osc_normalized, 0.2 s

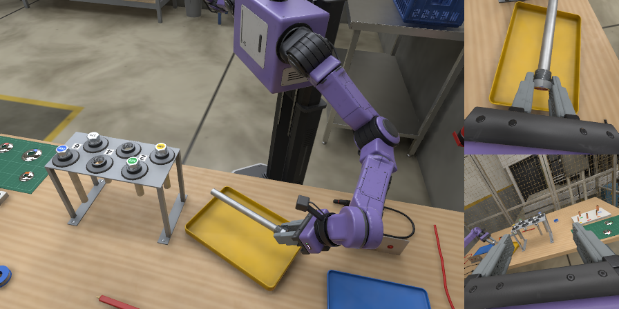R 453 -348 441, 54 84 -7, 82 -55 -18, 94. L 303 591 109, 36 -59 -73, -86 -51 0, 26. Camera 608 949 780, -30 -67 -68, -92 38 3

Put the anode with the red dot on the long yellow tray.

[0.000, 0.000, 0.000, 0.000, 0.000, 0.000, -1.00, -0.002, 0.000, -0.221, 0.000, 0.000, 0.000, 1.00]
